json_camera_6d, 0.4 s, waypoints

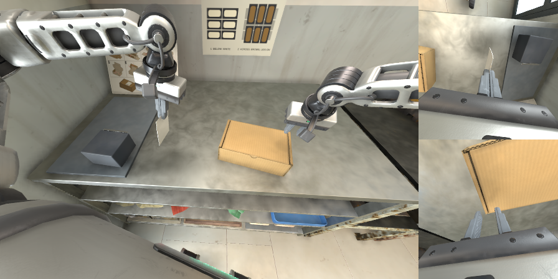R 286 -29 482, 10 37 92, -95 -23 20, 30. L -138 -76 419, -22 60 77, -94 -33 -1, 0. Base. Head 19 49. Camera 479, 0 -66 -75
{"right": {"position": [0.286, -0.029, 0.482], "rotation": [-0.284, 0.900, -0.331, -0.953, -0.228, 0.199], "gripper": 0.030}, "left": {"position": [-0.138, -0.076, 0.419], "rotation": [-0.249, 0.729, -0.638, -0.943, -0.333, -0.011], "gripper": 0.000}, "base": [0.000, 0.000, 0.000], "head": [0.331, 0.852]}

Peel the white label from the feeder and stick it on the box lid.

{"right": {"position": [0.286, -0.029, 0.482], "rotation": [-0.284, 0.900, -0.331, -0.953, -0.228, 0.199], "gripper": 0.030}, "left": {"position": [-0.097, -0.067, 0.414], "rotation": [-0.527, 0.640, -0.559, -0.823, -0.548, 0.149], "gripper": 0.000}, "base": [0.000, 0.000, 0.000], "head": [0.330, 0.851]}
